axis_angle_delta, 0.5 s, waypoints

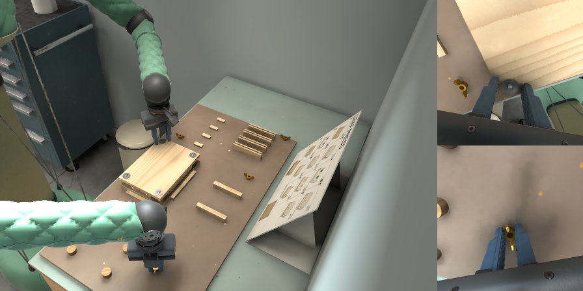R 836 -126 26, 0 0 -100, 83 55 0, 15. L 587 238 75, 0 0 -100, -56 -83 0, 34. Base. Camera 1178 -439 888, -35 64 -69, 86 51 3

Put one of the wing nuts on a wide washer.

right position: -0.1 0.1 0.2; rotation: -0.38 0.27 -0.88 0.4; gripper: 0.0
left position: 5.0 0.8 3.5; rotation: 0.05 -0.02 1.00 5.2; gripper: 3.1
base: 0.0 0.0 0.0
